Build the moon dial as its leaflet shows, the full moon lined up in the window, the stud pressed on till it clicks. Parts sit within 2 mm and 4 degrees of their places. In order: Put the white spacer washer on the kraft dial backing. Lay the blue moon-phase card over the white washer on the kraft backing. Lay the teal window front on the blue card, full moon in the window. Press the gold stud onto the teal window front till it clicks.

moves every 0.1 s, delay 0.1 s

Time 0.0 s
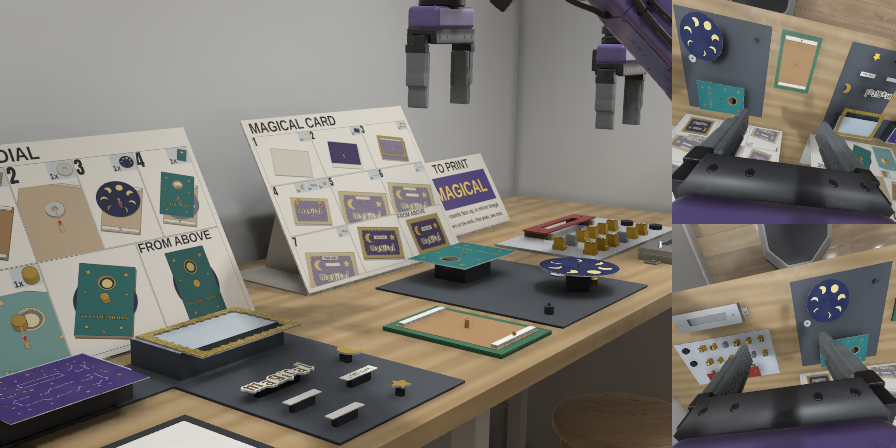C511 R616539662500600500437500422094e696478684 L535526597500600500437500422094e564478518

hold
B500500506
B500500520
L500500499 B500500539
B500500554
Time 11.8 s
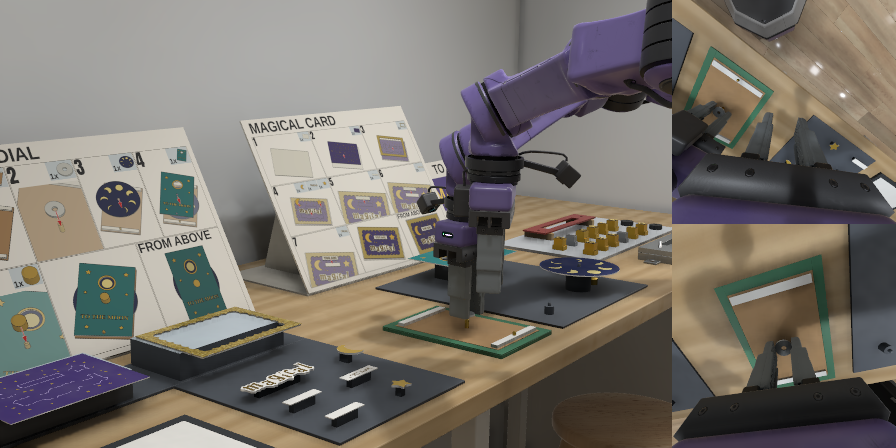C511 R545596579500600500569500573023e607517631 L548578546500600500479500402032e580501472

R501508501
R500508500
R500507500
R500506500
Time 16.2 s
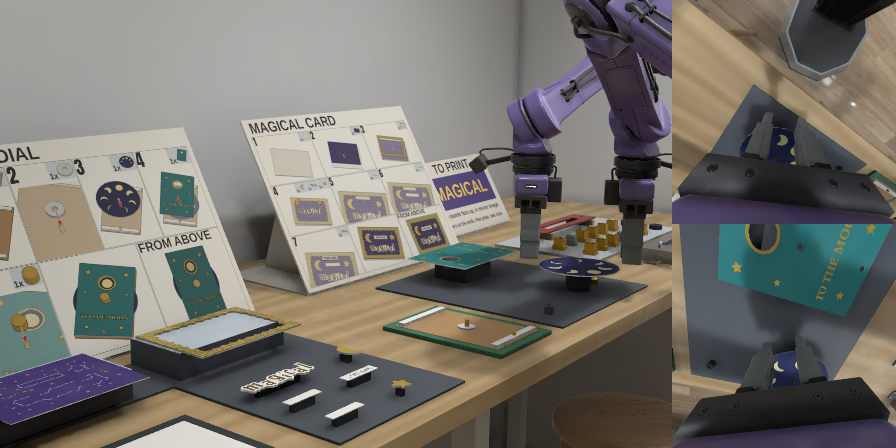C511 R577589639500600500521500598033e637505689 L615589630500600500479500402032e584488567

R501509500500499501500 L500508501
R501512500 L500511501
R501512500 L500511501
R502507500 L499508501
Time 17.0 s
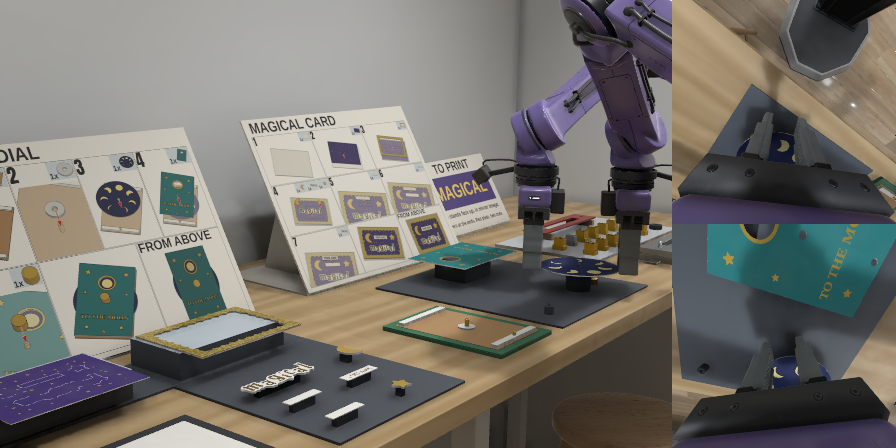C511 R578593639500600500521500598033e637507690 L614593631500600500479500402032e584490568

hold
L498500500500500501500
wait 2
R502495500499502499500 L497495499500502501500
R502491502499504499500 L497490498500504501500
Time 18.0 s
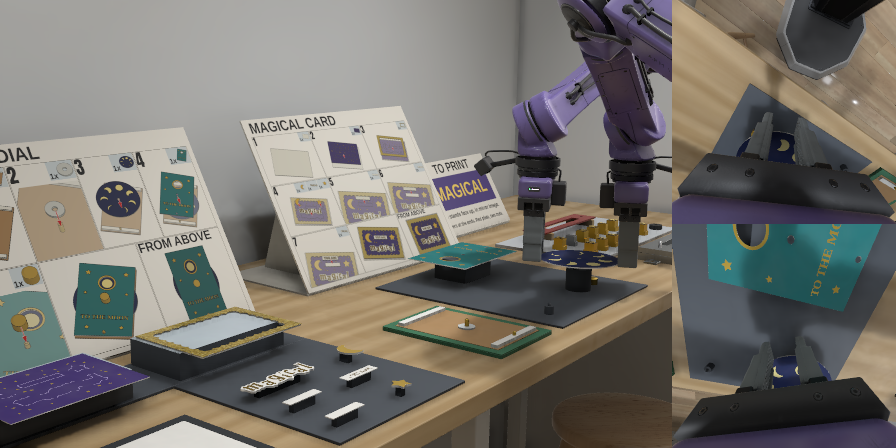C511 R578589639499600500527500596033e638504690 L613589630501600500473500404032e582489566

R491499495500521499500e492497493 L476498472500521500500
R491500493500522499500e491497492 L474499470500522500500
R492500492500523499500 L473499470500523501500
R494500492500523499500 L473500471500523501500e478506466
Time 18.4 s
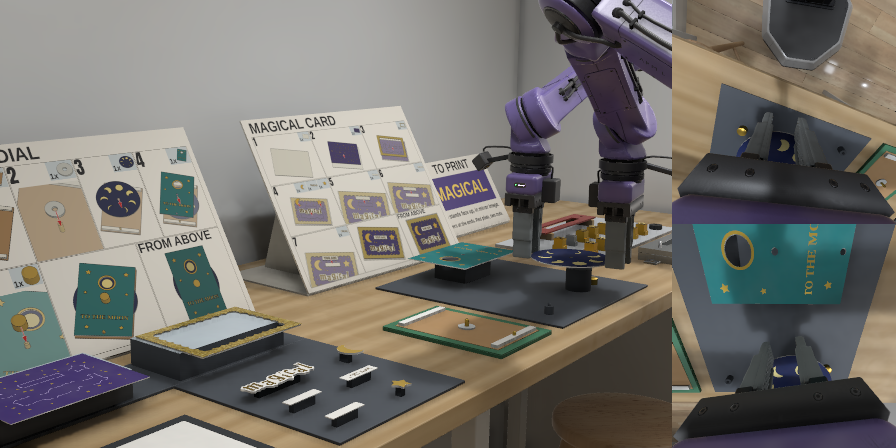C511 R575588638499600500550500587033e636503688 L606588620501600500450501413032e574490556

R495500491499523500500 L472499472500523501500e479508465
R495500490499523500500 L471500473500523501500e480509464
R495500489499523499500 L470499473500523501500e483509464
R496500488500523499500 L470500474500523501500e485510463
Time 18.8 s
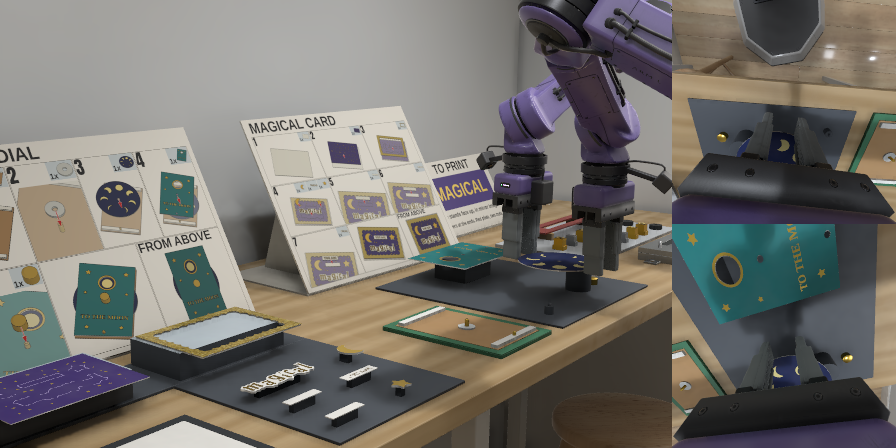C511 R572588636499600500573501568033e633500684 L597588609501600500427501432032e566492543

R496499487500523499500 L469499475500523502500e487511463
R497499487500523499500 L469499476500523501500
R497500486499523499500 L469499477500522501500
R497500485499523500500 L468500479500522501500
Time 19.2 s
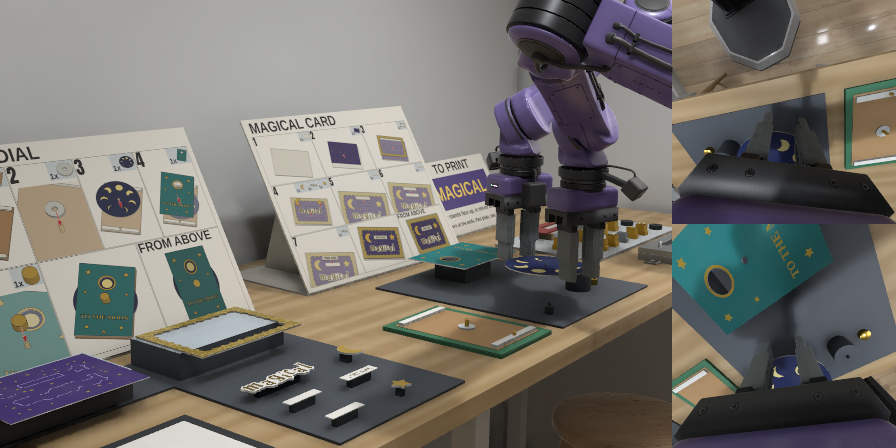C511 R570588632500600501591500541033e629496678 L585588599501600499409501459032e560498525

R497500483499523500500 L468500479500523501500
R498500482499523500500 L468499480501523501500e496515466
R498499481499523500500 L468499481501523501500e497517467
R498499480499523500500 L468499482501523501500
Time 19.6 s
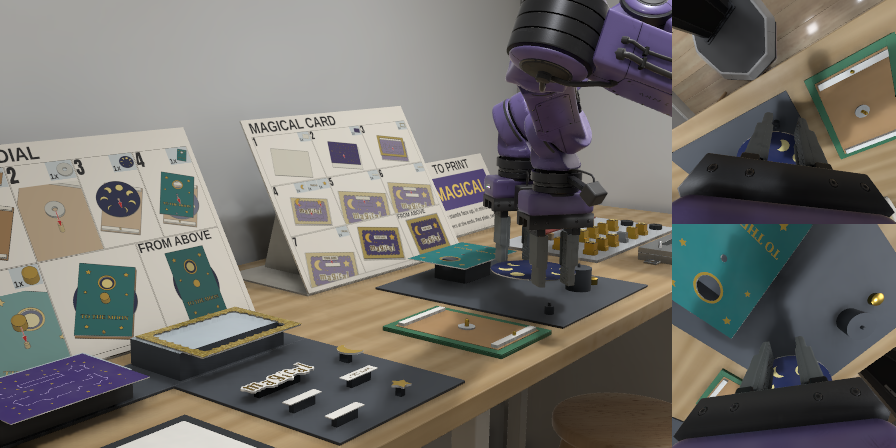C511 R569589627499600501599501517033e627494673 L575588591501600499401501483032e559501516

R498499479499523499500 L468500484500523501500
R497499478499523499500e491495481 L468499485500523501500
R497499477499523500500e492496481 L469499486501523501500
R497500475499523500500 L469499487501523501500
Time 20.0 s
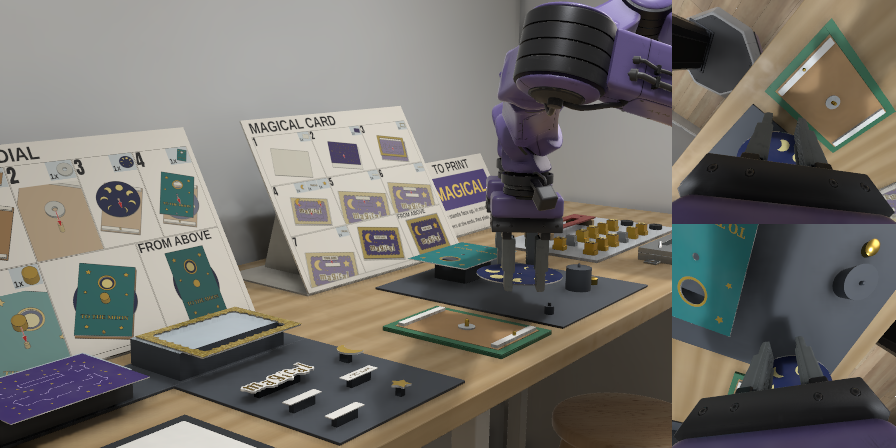C511 R568588620500600501599500484033e623490664 L562588584501600499401501516032e559507504

R496499474499523500500 L470500488501523501500
R496499473499523500500 L470500489501523501500
R495499473498523501500 L471499490501523500500
R495499472498523501500 L472499491501523500500
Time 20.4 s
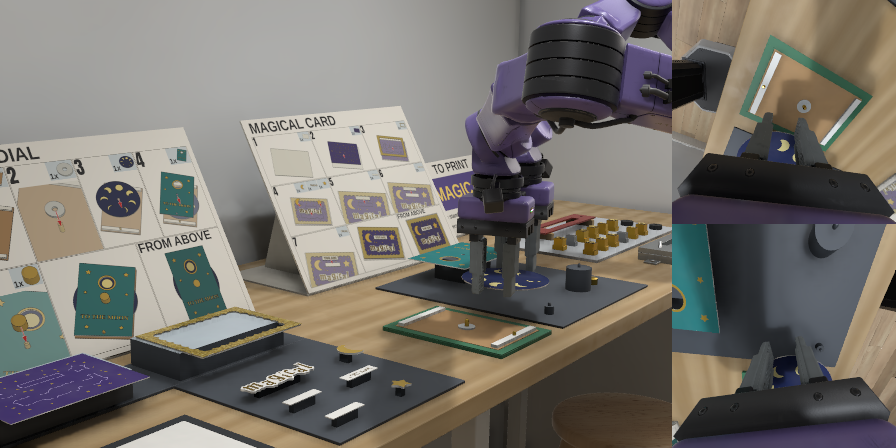C511 R567589611500600502590500456033e621488655 L551589579500600499410500544032e560511498

R494499471498523500500 L473499492501523500500e500512493
R493499470499523500500 L473500492500523500500
R492499469499523500500 L474500493501523500500
R492500469499523501500e494503473 L475501494501523500500
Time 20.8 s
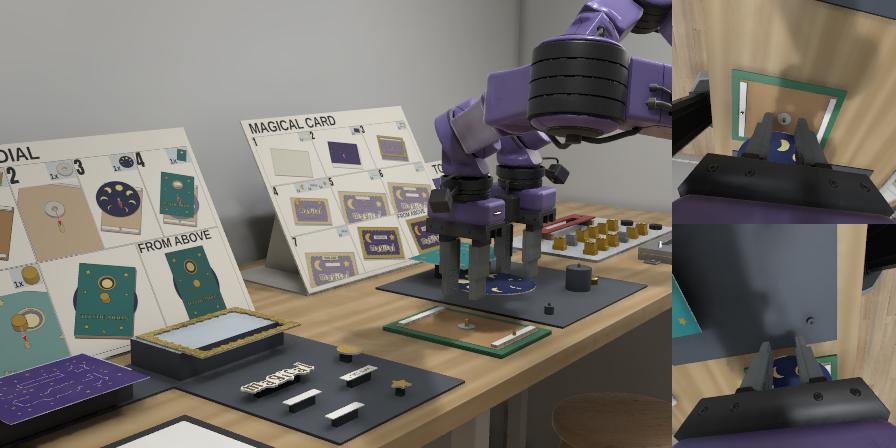C511 R566589603501600501576500435033e619487647 L542588575500600499424501565032e560514496

R492502470499523501500 L477503496501523500500
R492505471499523501500 L479505497501523500500
R493509474499522501500e493510479 L483510500501522500500
R494513477499520501500e491514486 L487514502501520500500
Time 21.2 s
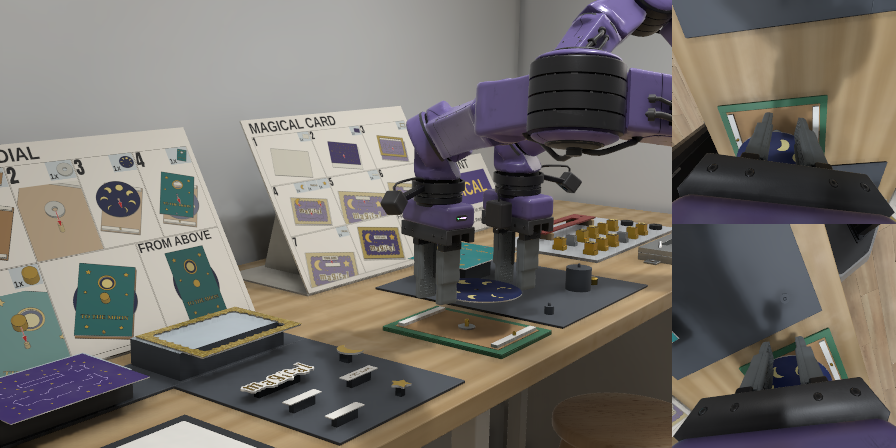C511 R563590591501600502551501414033e616489635 L532590573500600500449500586032e560517496

R496516483499517501500e491517494 L492517504500517500500
R497517488499513501500e492516497 L495517506500513500500
R498511493499508501500e495511500 L499513505500508500500
R498505496499504501500 L501506503501504500500
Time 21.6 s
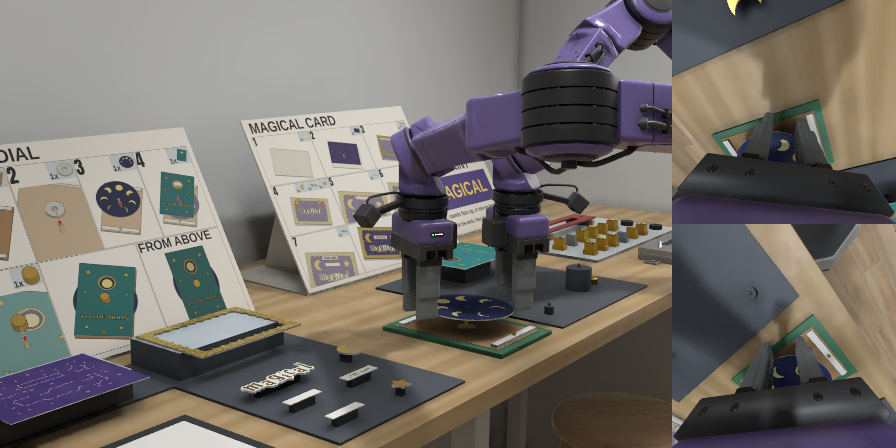C511 R562596586501600501532501405033e613495633 L528596574500600499467501595032e558521499

hold
hold
hold
hold
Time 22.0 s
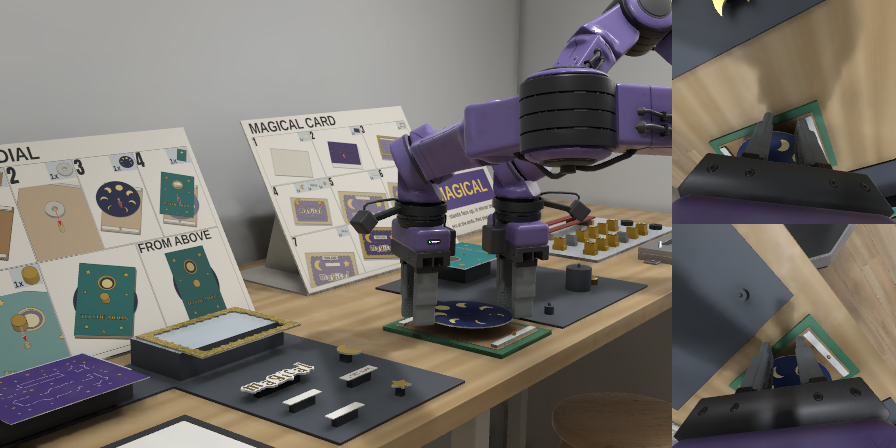C511 R562597585501600501531500405033e613495633 L528597574499600500469500595032e558521499

hold
R498500499499501501500 L502501502500501499500
R499502498e498504503 L502503502
R499505498e497507505 L502506502
R498506499500501501500e496509505 L502507501501501500500
R498507499e496509505 L502508501
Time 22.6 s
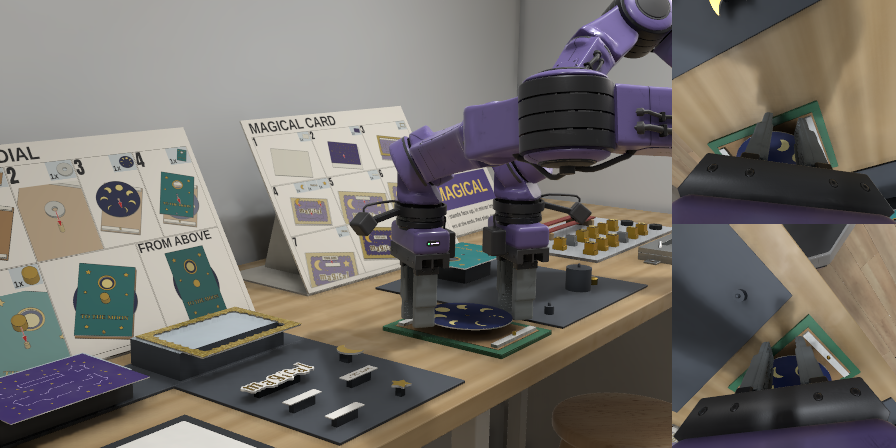C511 R563598585501600500530500405033e612497634 L528598574499600499470500595032e558521499

R498506499e497508505 L502507501
R498504500 L503505501500500499500
hold
R498500500
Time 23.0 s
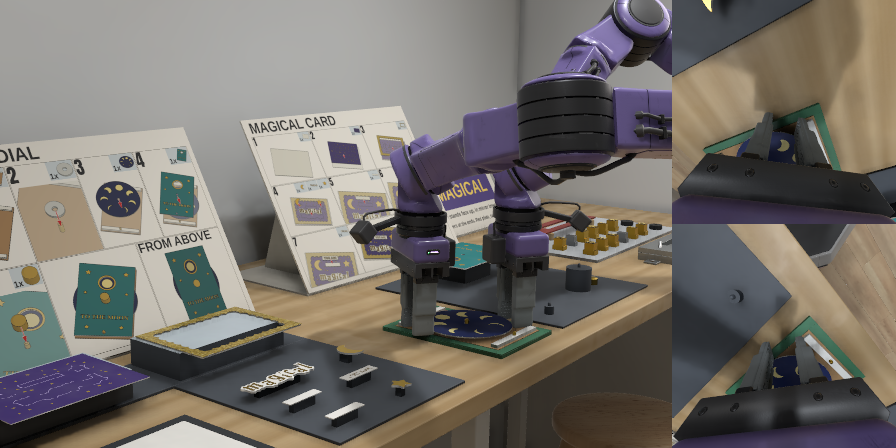C511 R562600585501600501529500404033e611500635 L528600574499600500471500596032e558522499

hold
hold
L502500501
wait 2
R501499501 L499500500
R504499501e501499507 L496500500
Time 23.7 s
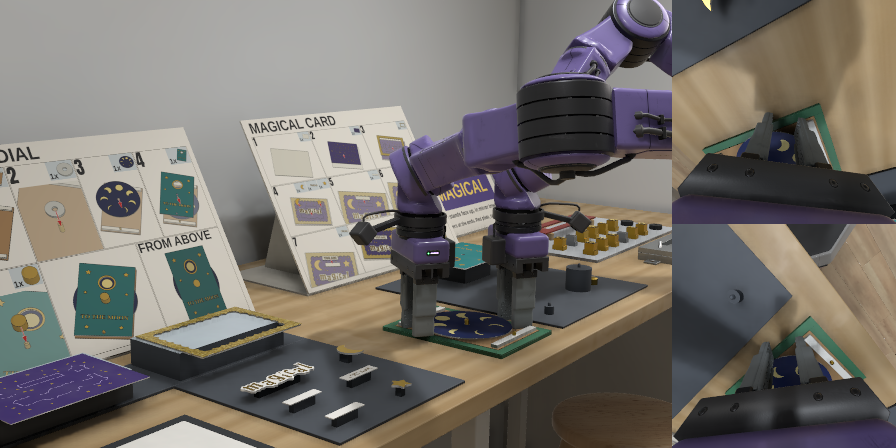C511 R563601585501600501529500404033e611500635 L528600574499600500471500596032e558522499

R505499501 L496499499
hold
hold
hold
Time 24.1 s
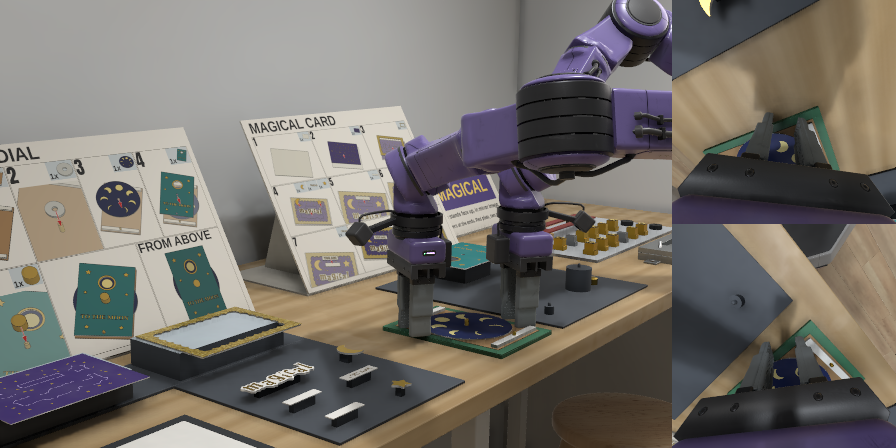C511 R564600585500600500529500404033e611499637 L527600574500600500471500596032e558523499

R500485501 L500489500
R500470505500499500540 L500478502500500500540
R501460520500496500540 L501467508500498500540
R503462537500493500534e515479535 L503464516500496500534e498487510
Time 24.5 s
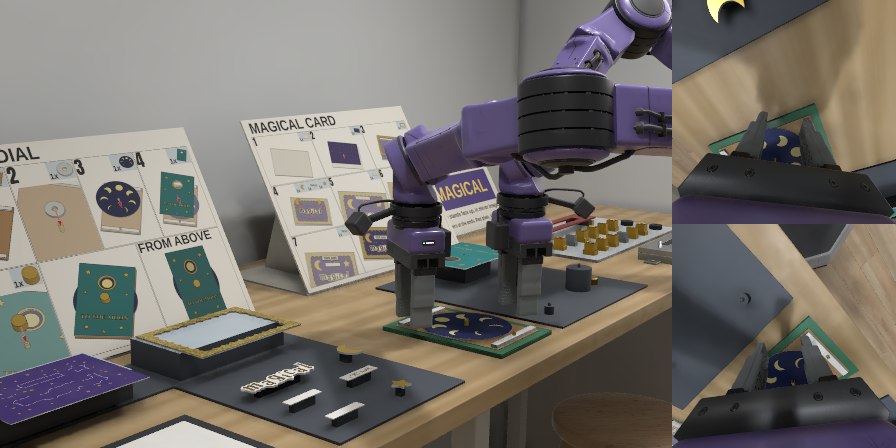C511 R564592587500600500531500405073e614494640 L526594574500600500470500595072e558519499

R503475554500490500500e517486547 L505471531500492500500e495488523
R503488565500488500500e517494552 L507481543500488500500e493490535
R503498570500486499500e519500552 L508492551499486500500e493491545
R504500571500486499500e521503551 L509496553500485500500e494494548
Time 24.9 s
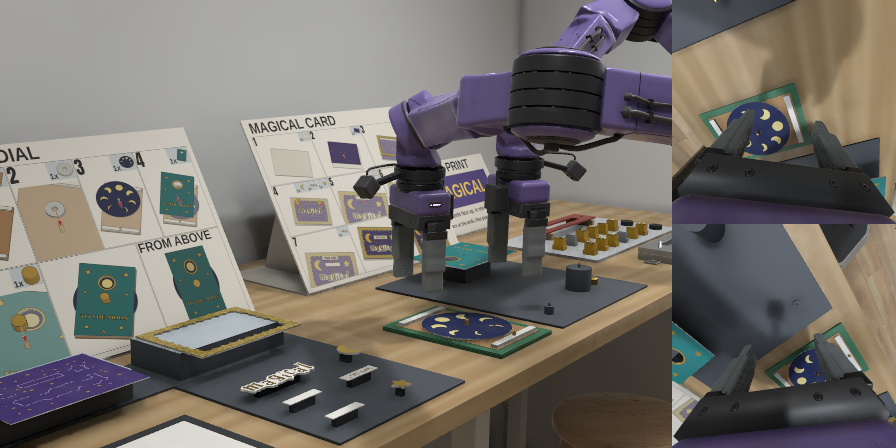C511 R565585606499600500542500409081e619490653 L528586586500600500460500592080e557516506

R504501571500486499500e523506549 L509499553500485500500e497497550
R505501571501487500500e525508546 L509500553501485500500e500498550
R504501571501487500500e527510543 L509500553500485500500e503499551
R504500571501487500500e528512539 L509500553500485501500e507501551
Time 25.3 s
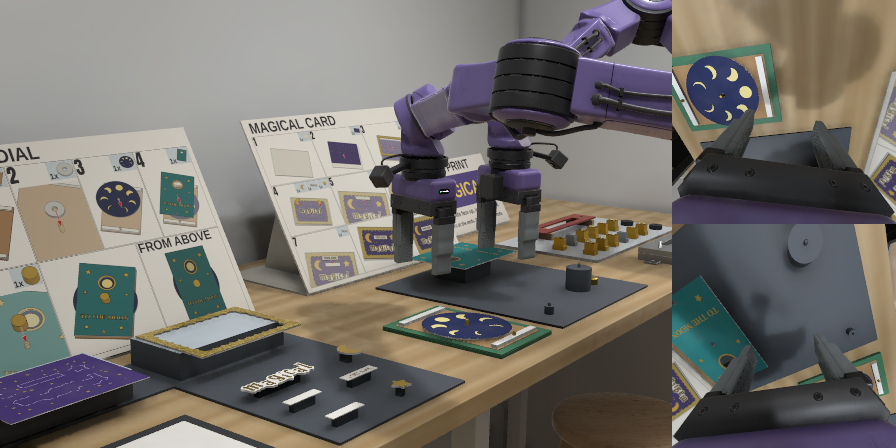C511 R566585632499600500557500418081e627492672 L531585605500600500443501582080e555514524

R504500570500486499500e528513536 L509500553501485501500
R504500570500487499500e528514532 L509501552501485501500
R504500567501487500500e525514527 L508501548501486500500
R504501562501488500500e522514522 L507503541501488500500
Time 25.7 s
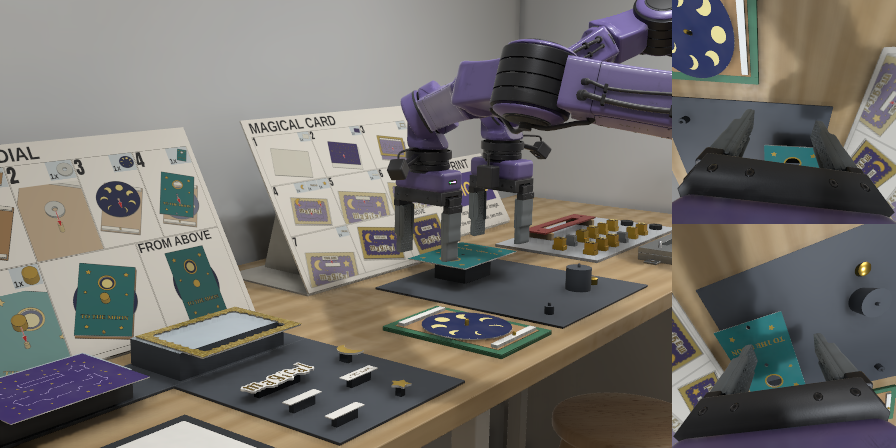C511 R567585661500600499572500431081e640498688 L535585627500600499427501568080e560516548

R503506546501491500500 L504507528501492500500
R501511528501495500500 L502511515
R500510512 L500510505
hold
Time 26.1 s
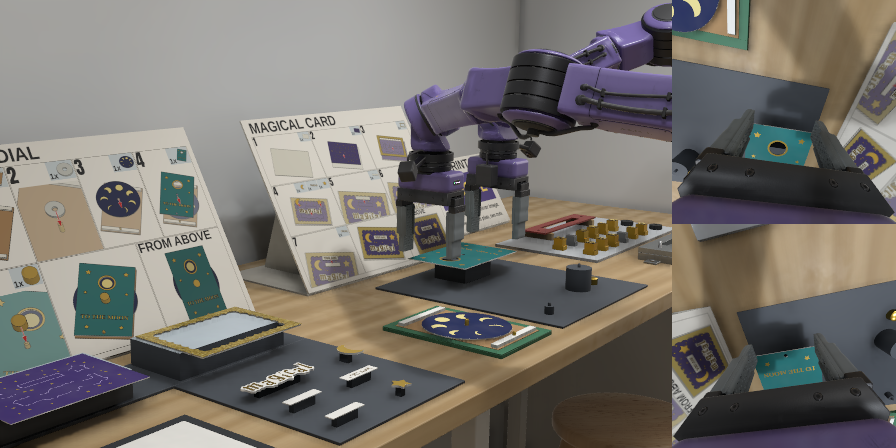C511 R568588673500600500578500437081e644502692 L536588635500600500422500563080e563518556

R500501500500500500500
hold
hold
R500500500
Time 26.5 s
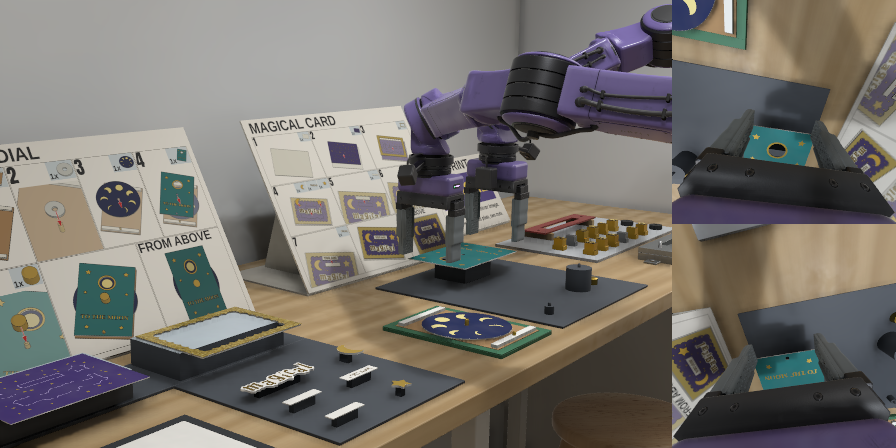C511 R568589674500600500578500437081e644502693 L536589635500600500422500563080e563519556

hold
hold
hold
R500504499 L500504500
R499509499 L500509500499499501500
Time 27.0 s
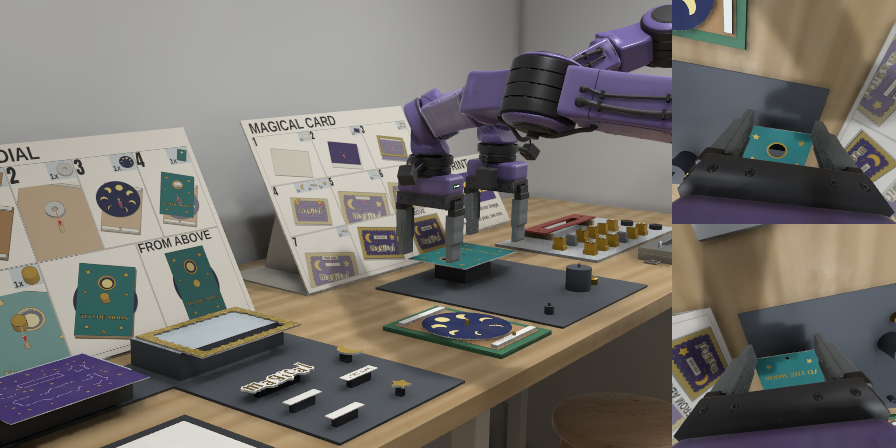C511 R568589674500600500578500437081e644502693 L536589634500600500422500563080e563519556

R499512499 L501512500
R499512499 L501512500
R499508498 L501507501
R498504497 L502503502
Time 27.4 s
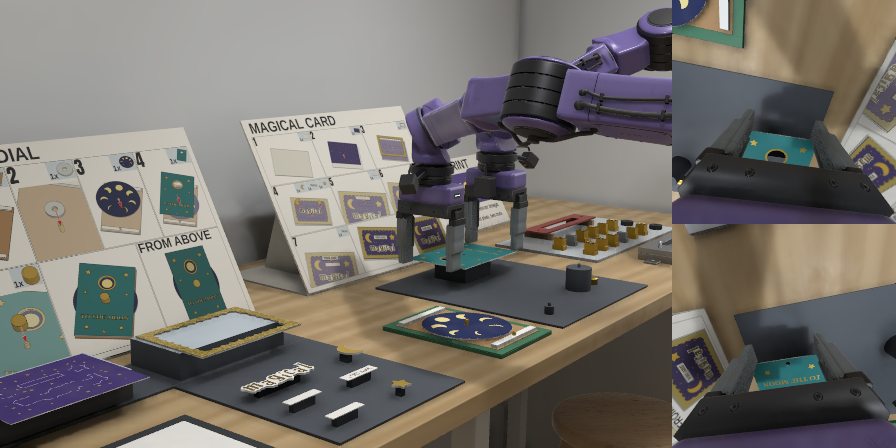C511 R568593673500600500578500437081e642504692 L536593635499600499422500562080e564520557

R498500497 L502500503
R498499497 L503500503
hold
R499500498
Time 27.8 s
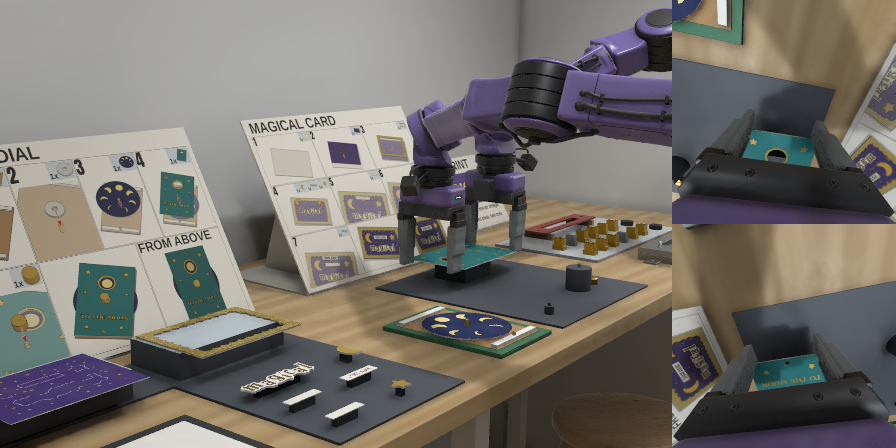C511 R567593673500600500578500437081e641504692 L537593635499600499422500562080e564521558

L502500502501500499500
hold
hold
Re501504502
Re504513507
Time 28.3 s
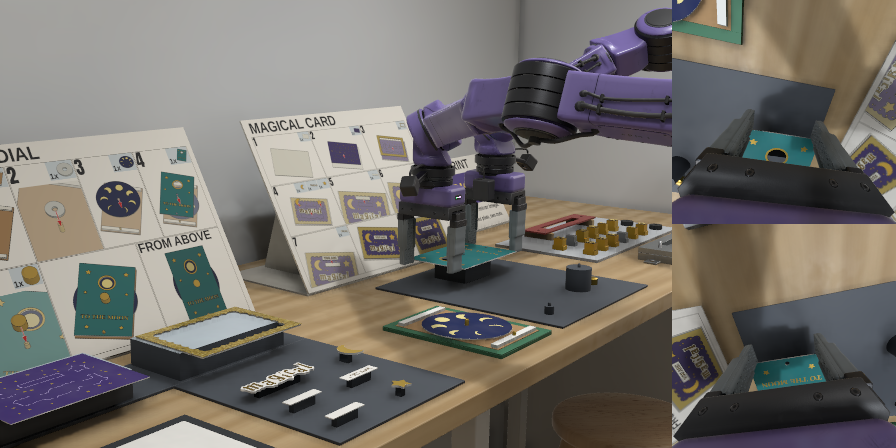C511 R567593673500600501578500437081e641504692 L537593635499600499422500563080e564521558

Re505524511
Re507531513
Re507534512 L502500502
Re507534510
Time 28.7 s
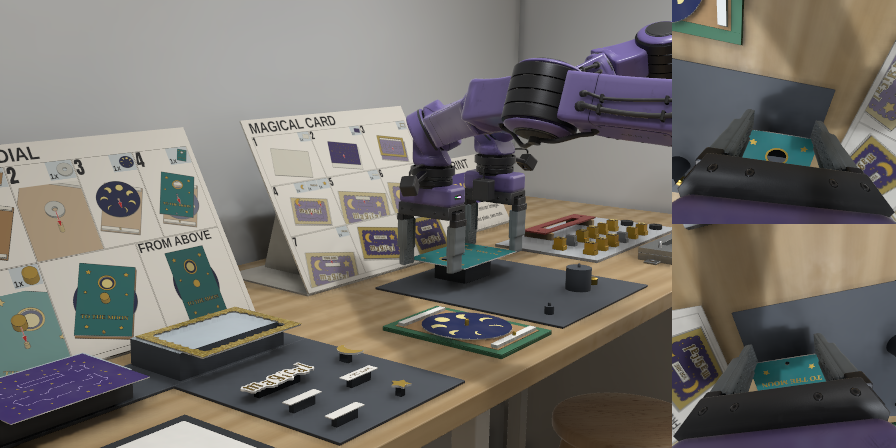C511 R567593673500600501578500437081e643511695 L537593635499600499422500563080e564521558

Re507534508
Re506534506
Re505534504 Le500500500
R499499498e505531502 L502499502
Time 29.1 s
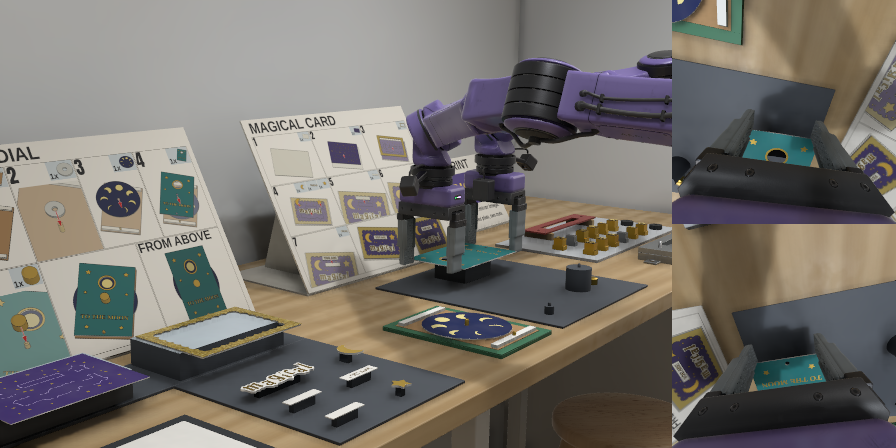C511 R567593673500600501578500437081e646526698 L537593635499600499422500563080e564521558

R500495497499502500500 L501496503501502500500
R502492496499504500500 L499492504501504500500
R503489494499506501500 L498489503501505500500
R503489490500507501500 L498488501501507499500
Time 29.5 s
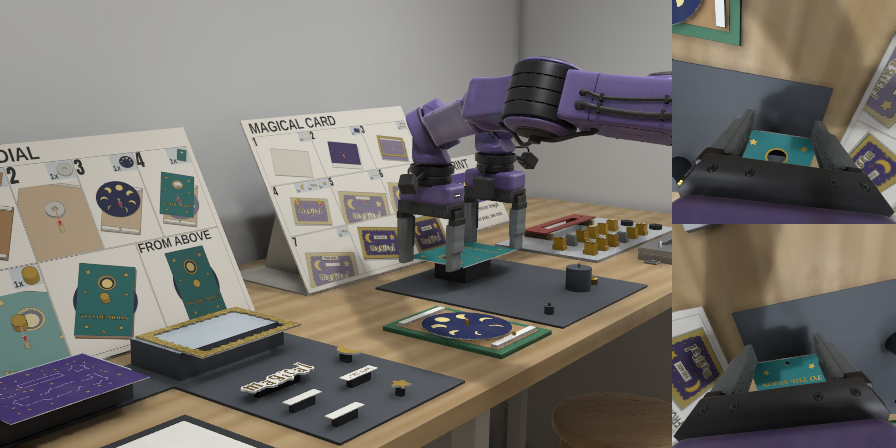C511 R567592672500600501576500435081e647529699 L536592636499600499424500565080e565520559

R504491479500510500500 L495491494501510499500
R505495466500514500500 L491495486500514499500
R505498453499518500500 L489499479500518500500e489501478
R505498446499521500500 L488499476501520500500e487502474
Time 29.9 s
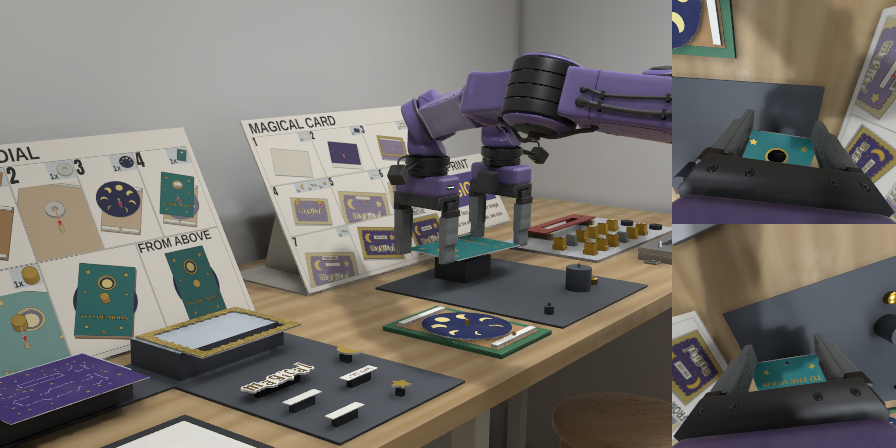C511 R569589666500600501568501427081e646527698 L534589634499600499432500573080e563519556

R505499442499522500500 L489500475501521499500e488502472
R504498442499522501500 L490499476501522499500e489502475
R503499441499522501500 L491500476500522499500
R501498441499522501500e471492478 L492500476500522499500
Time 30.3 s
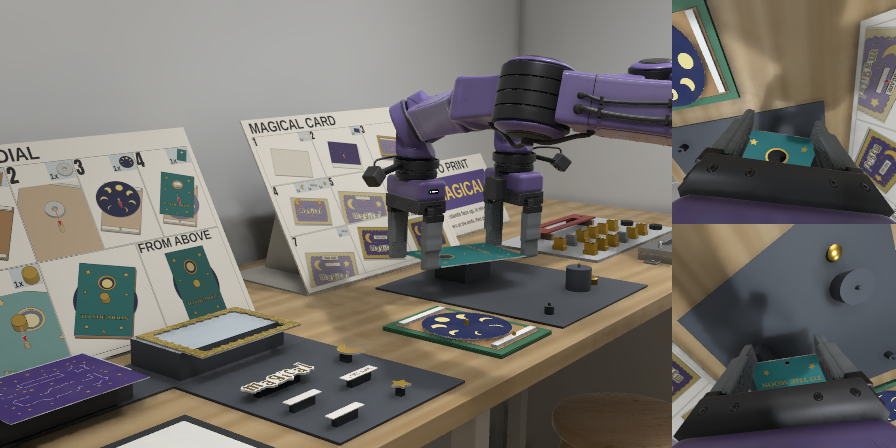C511 R572589644500600501543501410081e637523693 L528589623499600499457500590080e558520545

R500499440499522500500e469492474 L493500477500521499500
R499499440499522500500e469491471 L494500477501521499500
R497499440499522501500e468491466 L496500477501521499500
R496499440499522501500e469490463 L497500477500522499500
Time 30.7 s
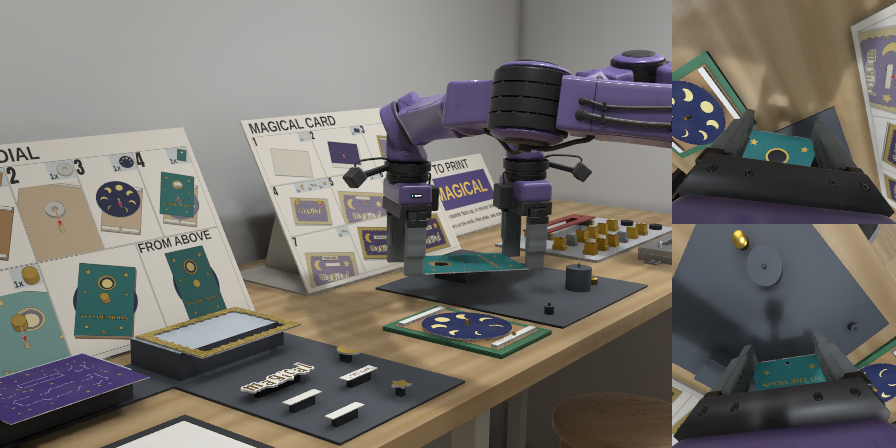C511 R572589625501600501520501402081e628520685 L525589615499600499479500598080e556521538

R495499440499522501500e471492461 L498500477500522499500
R494499440499522501500e472493457 L499500477500522499500
R492499441499521501500e475493455 L501501477500521499500
R491499441499521501500e477494451 L502501476500521499500
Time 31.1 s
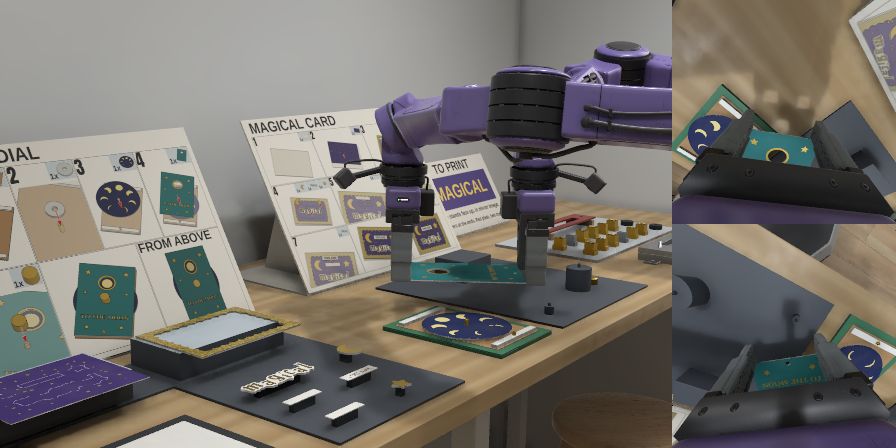C511 R571589601501600501489501401081e615516666 L523589606499600500511500599080e555522527

R489499441499522501500e480494448 L503500476500521499500
R488499442499522502500e483498447 L504501476500522499500
R487502447500521502500e487505451 L505504479500521499500
R488506454500520502500e490510455 L507508483500520499500
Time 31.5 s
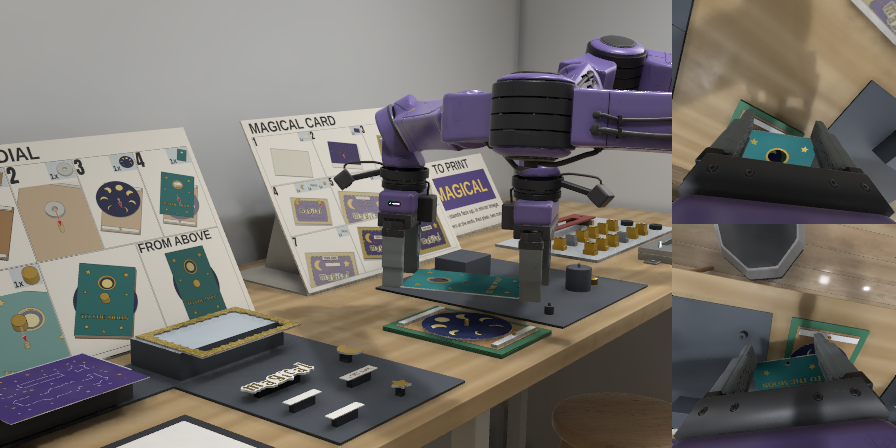C511 R568589582502600501465501406081e609515652 L523589598498600500534501594080e554523520

R488511465499518501500e494511465 L507512490500518499500
R490514475499515501500e497509473 L507515496500515499500
R491515485499512501500e498509481 L507516500500512499500
R493514491500510502500e499509488 L507515502500509499500
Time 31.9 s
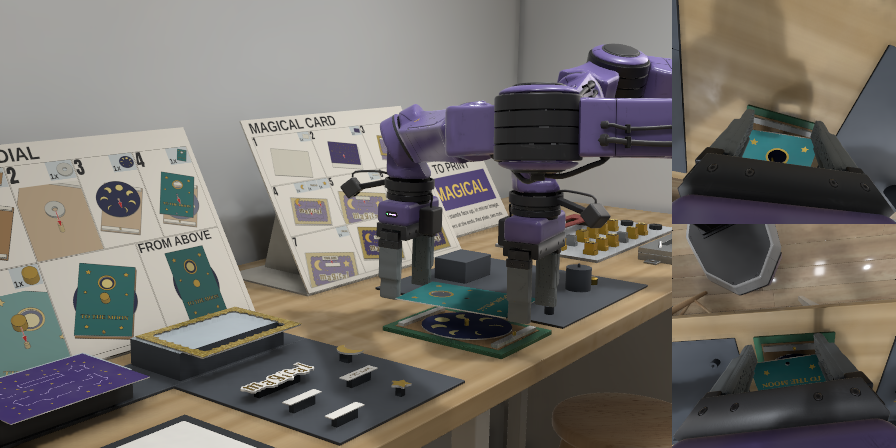C511 R565593567502600500444501417081e607518637 L525593594499600500555500583080e555526515

R494509495e499506492 L505510502500506499500
R496505499
hold
R498500502500500501500
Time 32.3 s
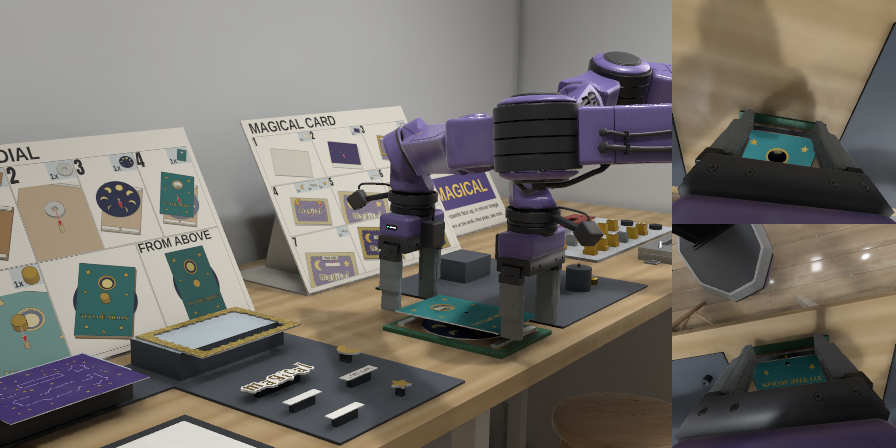C511 R564597564501600500437501422081e606521633 L526596594499600501563500578080e555528516

hold
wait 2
R498502503 L501503499
R499505504500498501500 L501506499500498499500
R499507504 L501508499
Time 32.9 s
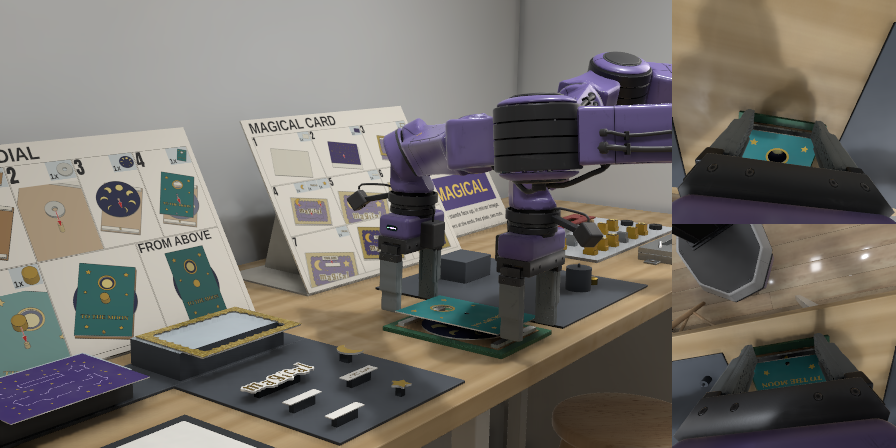C511 R564598564501600500438500422081e606521634 L526597594499600501562500578080e555528516

R498507503 L501508499
R498506502 L501507500
R498506502 L502507499
hold
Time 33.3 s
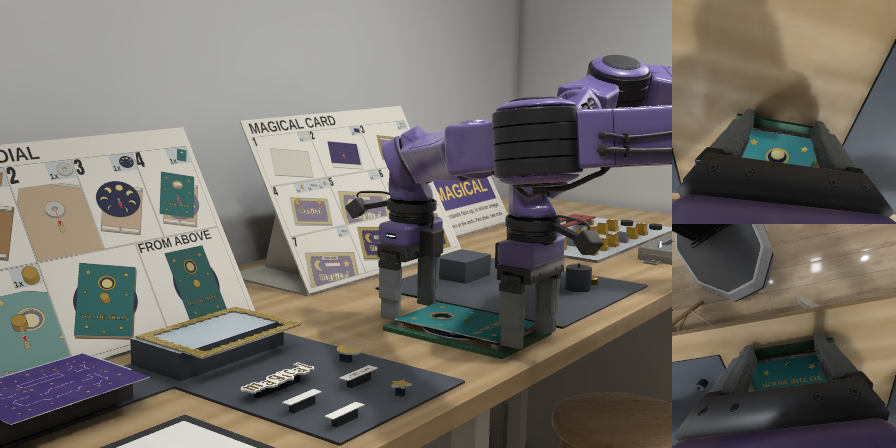C511 R564600565501600499438500421081e606522634 L526600594499600501562500579080e555529516

hold
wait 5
R500500500 L499501502
R502500498 L497501503
R503500497 L496500503
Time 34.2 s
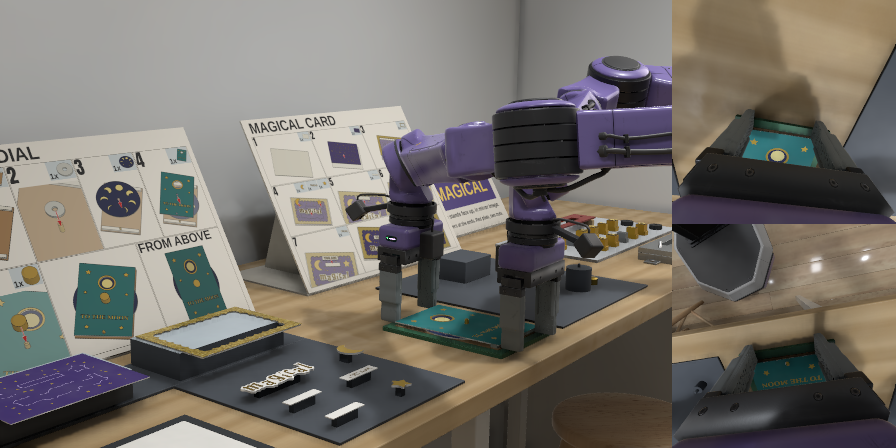C511 R564601565500600500438500421081e606522634 L526601595500600501562499579080e555530517

hold
hold
hold
hold
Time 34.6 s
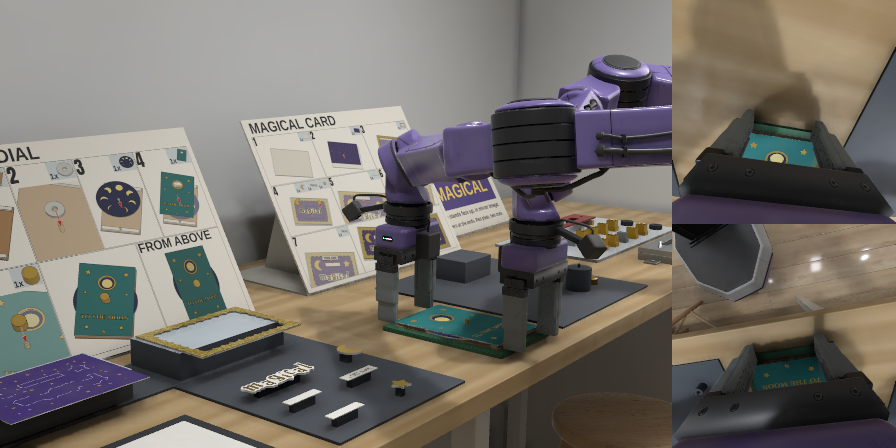C511 R565601564500600500438500421081e606522633 L525600595500600501562499579080e554530518

R501485501 L500489500
R502470504500498500460e501485508 L500477500e499491497
R508459517500493500460e503477523 L500463496500499501500e501484494
R516461532501486500460e507478540 L500457491499497500500e501482489
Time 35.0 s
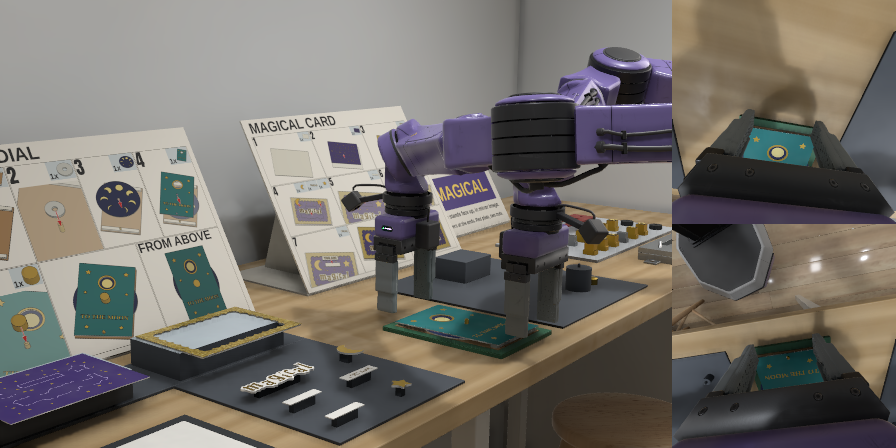C511 R565594565500600500439500420061e606519635 L525595595500600501562499579080e554528517

R523473548501479500486e511483555 L498455482499494500500
R528486557500474499500e516493564 L497459473500490500500
R531496563500471499500e521501567 L496468462500487500500
R532499563500471499500e527505566 L495477453500484499500
